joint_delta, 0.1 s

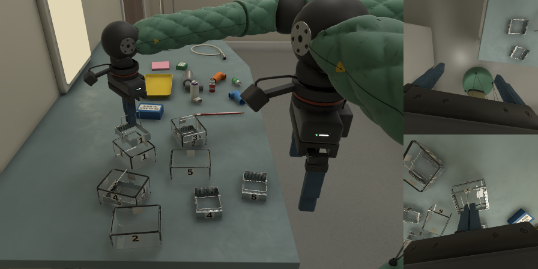R joints 88 17 -87 57 -94 90 -7, 1016 -76 138, 0 0 -100, 73 -68 1, 1. L joints 101 60 -88 122 100 -97 62, 640 276 280, 0 0 -100, 0 -100 0, 110. Torso joints 533. Camera 744 686 615, 9 -82 -56, -99 -11 0

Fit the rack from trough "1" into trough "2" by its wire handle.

R508493502504504509471499
